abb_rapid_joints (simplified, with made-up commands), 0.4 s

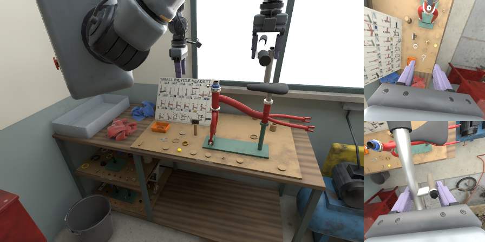R joints 138 30 -131 96 -73 38 -73, 514 -240 539, 0 0 -100, 64 -77 1, 61. L joints 119 30 -112 123 -71 17 -49, 389 123 416, 0 0 -100, -77 -64 0, 47. Torso joints 522. Base. Camera -79 -694 698, 42 75 -50, 85 -52 -6
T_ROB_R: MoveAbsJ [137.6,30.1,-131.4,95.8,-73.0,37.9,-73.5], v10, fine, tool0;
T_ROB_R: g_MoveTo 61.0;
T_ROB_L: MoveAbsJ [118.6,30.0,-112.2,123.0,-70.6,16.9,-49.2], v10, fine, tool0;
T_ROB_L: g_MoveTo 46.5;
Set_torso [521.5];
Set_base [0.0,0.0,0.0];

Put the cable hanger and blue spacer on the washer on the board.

T_ROB_R: MoveAbsJ [137.7,30.1,-131.4,95.6,-73.1,38.0,-73.6], v10, fine, tool0;
T_ROB_R: g_MoveTo 51.0;
T_ROB_L: MoveAbsJ [116.8,16.0,-111.6,102.2,-71.2,22.4,-55.2], v300, fine, tool0;
T_ROB_L: g_MoveTo 43.5;
Set_base [0.1,0.2,0.0];
